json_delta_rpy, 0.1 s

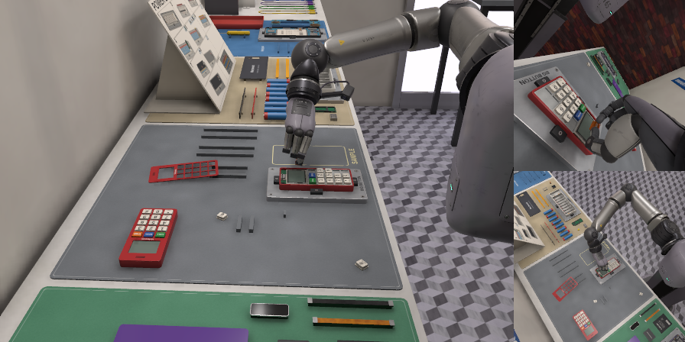R 366 -176 45, 9 17 -98, -18 97 15, 3, tips 14 27 90, 15 50 92, 6 36 57, -8 35 50. Base. Camera 199 576 473, 27 -82 -50, -95 -31 -1

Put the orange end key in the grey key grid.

{"arm": {"position": {"x": -3.8, "y": -1.8, "z": -3.0}, "rotation": {"roll": 0.0, "pitch": 0.0, "yaw": 0.4}, "grip": 0.01}}
